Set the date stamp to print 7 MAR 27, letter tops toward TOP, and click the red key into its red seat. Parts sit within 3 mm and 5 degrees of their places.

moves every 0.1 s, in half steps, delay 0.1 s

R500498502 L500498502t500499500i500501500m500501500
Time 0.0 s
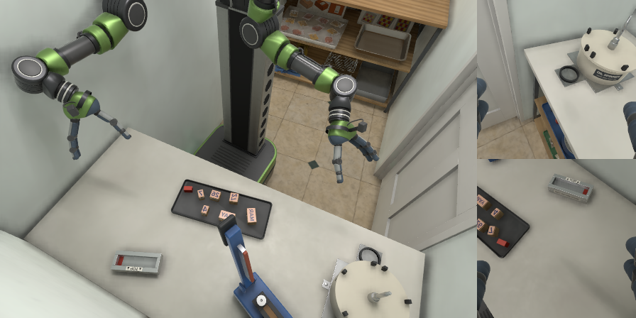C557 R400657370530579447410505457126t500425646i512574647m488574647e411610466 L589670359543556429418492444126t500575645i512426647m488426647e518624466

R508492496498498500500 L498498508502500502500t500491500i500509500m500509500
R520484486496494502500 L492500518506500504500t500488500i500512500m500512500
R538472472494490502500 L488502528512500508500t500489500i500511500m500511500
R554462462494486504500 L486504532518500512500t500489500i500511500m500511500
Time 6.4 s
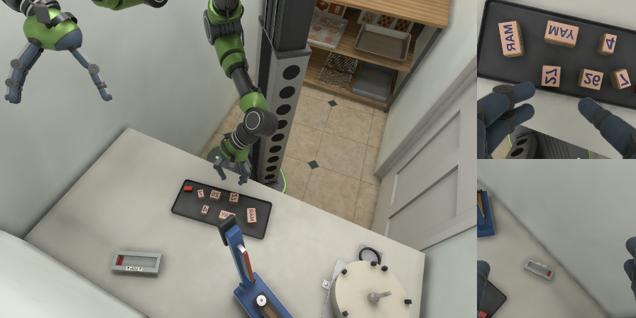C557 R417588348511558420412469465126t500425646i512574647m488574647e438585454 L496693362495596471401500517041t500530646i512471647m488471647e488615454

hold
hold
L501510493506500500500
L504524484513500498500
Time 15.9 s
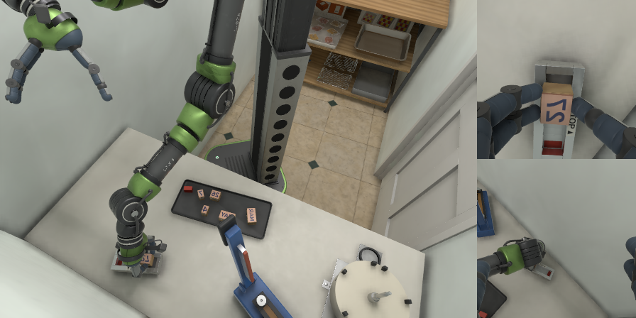C557 R417588348511558420412469465126t500425646i512574647m488574647e438585454 L432706301500600500492500400026t500522645i512478646m488479646e482619383

L508506497
L506508500
L501510501
L501508501
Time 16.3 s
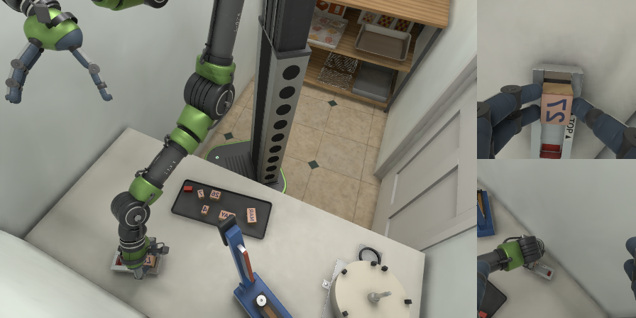C557 R417588348511558420412469465126t500425646i512574647m488574647e438585454 L433708300499600503493503400026t500522645i512479646m488479646e482619382

L501508501
L503508503
L503510503
L503510503
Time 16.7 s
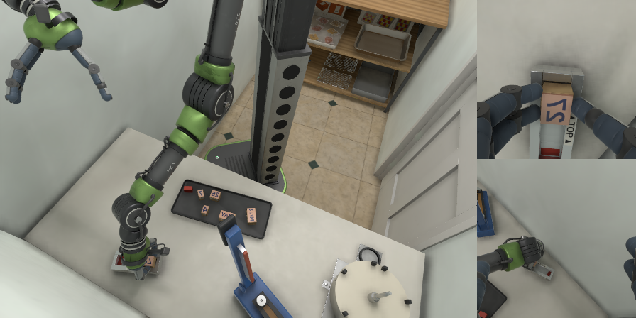C557 R417588348511558420412469465126t500425646i512574647m488574647e438585454 L433709300499600503493503400026t500522645i512478646m488479646e482618381

L503510503
L503508503
L503504503
hold
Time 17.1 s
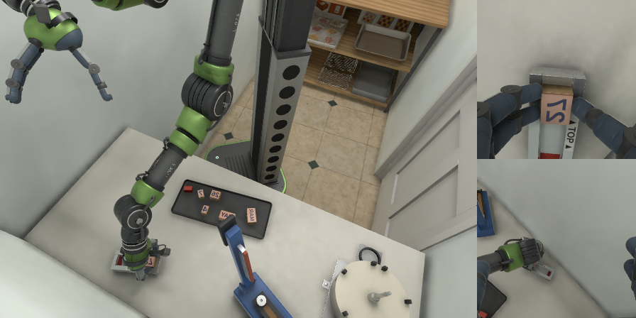C557 R417588348511558420412469465126t500425646i512574647m488574647e438585454 L434712300499600503493503400026t500522645i512479646m488479646e481618380

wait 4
L501496501
hold
hold
Lt500496499i500503499m500503499
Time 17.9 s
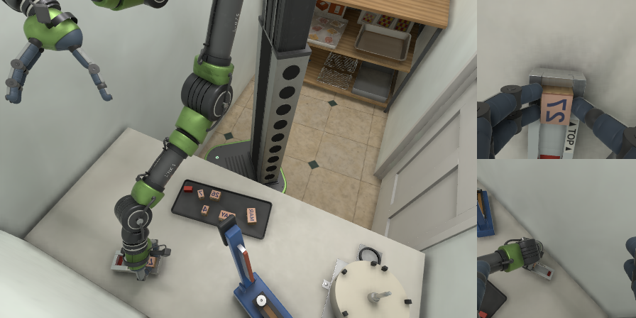C557 R417588348511558420412469465126t500425646i512574647m488574647e438585454 L434712300499600503493503400026t500522645i512479646m488479646e481618380

L501494501t500499500i500501500m500501500
Lt500501500i500499500m500499500
L503492503499498501500t500503500i500497500m500497500
L504476504497494500500t500504500i500496500m500496500
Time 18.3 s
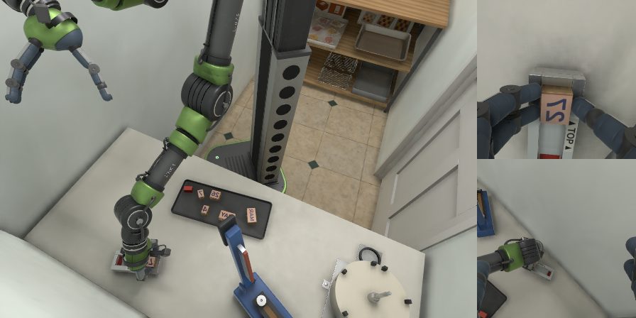C557 R417588348511558420412469465126t500425646i512574647m488574647e438585454 L434711300499600503493503400028t500523646i512477646m488477646e481618380

L513460510494486503500t500507500i500494500m500494500
L532456522482468510500i500496500
L557460538471448519500i500497500
L587470556461430529500
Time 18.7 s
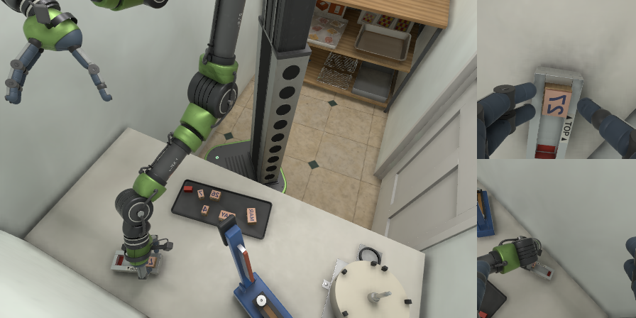C557 R417588348511558420412469465126t500425646i512574647m488574647e438585454 L436706301496600497503497400040t500529646i512472646m488472646e484620385

L612476568460418533500
L630484578470410529500
L642488580485408524500
L646492582498408520500
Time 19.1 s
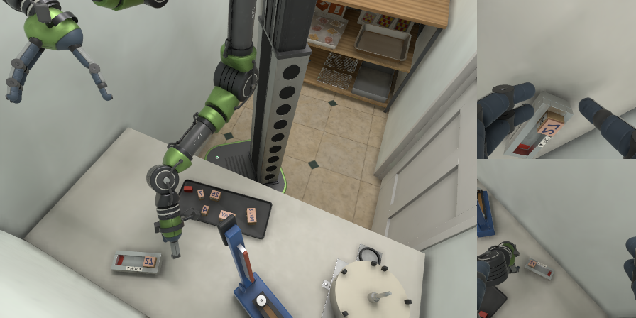C557 R417588349511558420412469465126t500425646i512574647m488574647e438585454 L453703311486596475547484413042t500530646i512471646m488471646e499626405

L647496583505410515500
L648498586507412513500
L649500587507412510500
L649500587506416506500
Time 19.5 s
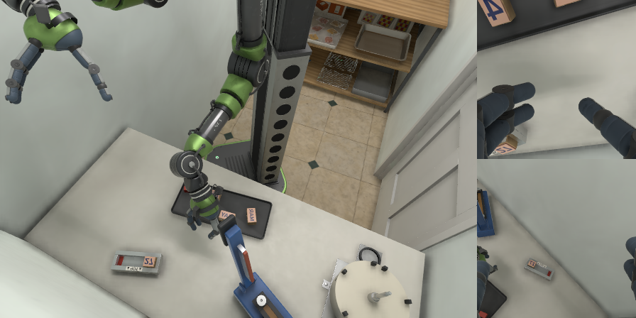C557 R417588348511558420412469465126t500425646i512574647m488574647e438585454 L476702323491595470584491446042t500530646i512471646m488471646e508626419

L645500586504418504500
L633502581502428504500
L619502572500436506500
L597502560500450506500
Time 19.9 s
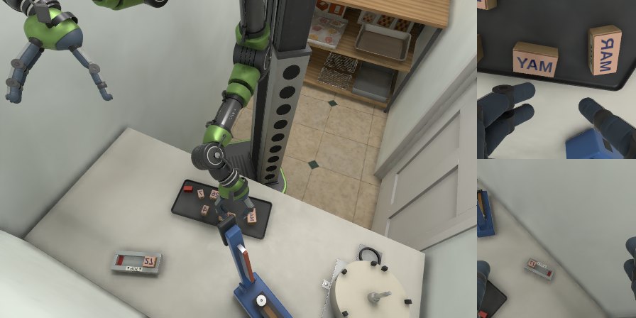C557 R417588349511558420412469465126t500425646i512574647m488574647e438585454 L499702336500595470599496486042t500530646i512471646m488471646e511624431

L576500545500464506500
L547500529502478504500
L526500516
L510500507500496500500
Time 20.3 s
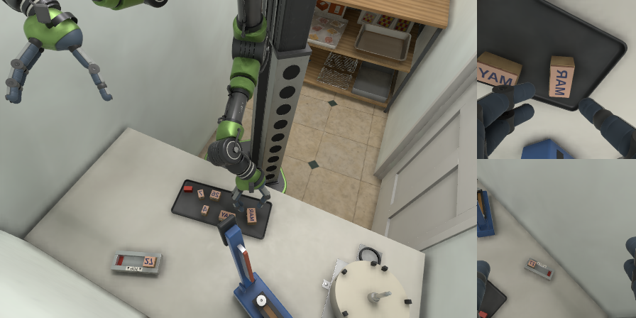C557 R417588349511558420412469465126t500425646i512574647m488574647e438585454 L511703342503596471600499506042t500530646i512471646m488471646e509622438

hold
hold
hold
hold
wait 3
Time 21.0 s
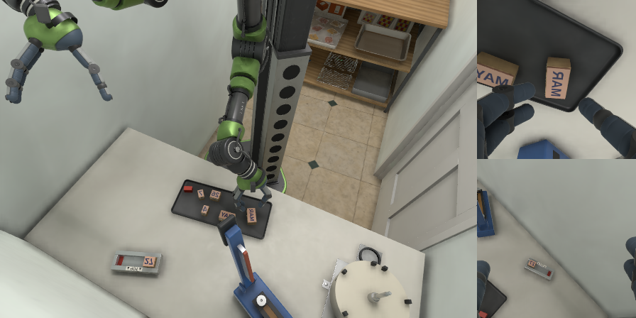C557 R417588348511558420412469465126t500425646i512574647m488574647e438585454 L511703343503596471600499506042t500530646i512471646m488471646e509622438

L503508497509500503500
L504516490518500504500
L504528484530500504500
L505536480538502503500
L504540482540502505500
